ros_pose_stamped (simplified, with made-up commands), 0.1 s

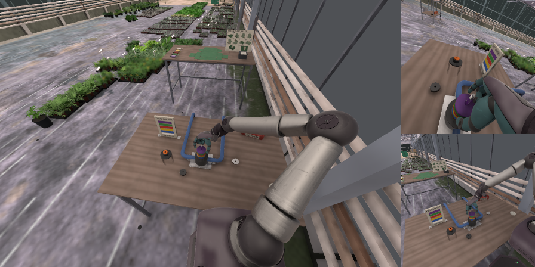R 467 192 135, -25 12 -96, 41 91 0, 42, tips 15 7 124, 15 85 125, 6 43 74, -10 40 66, -21 39 60. Base. Camera 21 160 777, 66 5 -75, 8 -100 0
pose: {position: {x: 0.4666, y: 0.1925, z: 0.1346}, orientation: {x: -0.209, y: -0.968, z: -0.030, w: 0.137}}
gripper: {position: 0.0417}
thumb: {thumb_x: 0.0155, thumb_y: 0.0075, thumb_z: 0.1244}
index: {index_x: 0.0151, index_y: 0.0853, index_z: 0.1254}
middle: {middle_x: 0.0065, middle_y: 0.0431, middle_z: 0.0737}
ring: {ring_x: -0.0099, ring_y: 0.0401, ring_z: 0.0664}
little: {little_x: -0.0215, little_y: 0.0389, little_z: 0.0601}
base: {forward: 0.0000, left: 0.0000, turn_left: 0.000}

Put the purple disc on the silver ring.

pose: {position: {x: 0.4664, y: 0.1926, z: 0.1335}, orientation: {x: -0.210, y: -0.968, z: -0.030, w: 0.136}}
gripper: {position: 0.0407}
thumb: {thumb_x: 0.0155, thumb_y: 0.0098, thumb_z: 0.1244}
index: {index_x: 0.0152, index_y: 0.0824, index_z: 0.1254}
middle: {middle_x: 0.0065, middle_y: 0.0429, middle_z: 0.0731}
ring: {ring_x: -0.0107, ring_y: 0.0401, ring_z: 0.0660}
little: {little_x: -0.0213, little_y: 0.0388, little_z: 0.0602}
base: {forward: -0.0001, left: 0.0001, turn_left: 0.000}
